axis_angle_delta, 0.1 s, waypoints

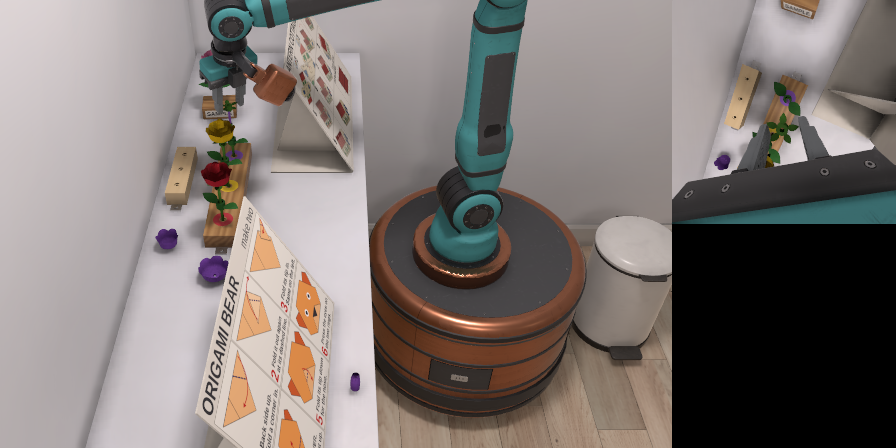R 579 -242 195, 1 -17 -98, -100 -4 0, 40. Base. Camera 1110 989 1048, -40 -62 -67, -84 55 0

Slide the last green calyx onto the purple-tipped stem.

position: -0.6 -1.4 -0.1; rotation: 0.41 -0.56 0.72 0.1; gripper: 4.0
base: 0.0 -0.1 0.0
